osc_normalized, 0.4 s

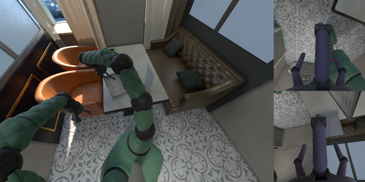R 476 -415 400, -43 -40 -81, 85 -47 -22, 102. L 492 -53 286, 0 0 -100, 0 -100 0, 102. Camera 14 -63 973, 30 -48 -83, -85 -53 0

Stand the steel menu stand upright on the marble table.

done
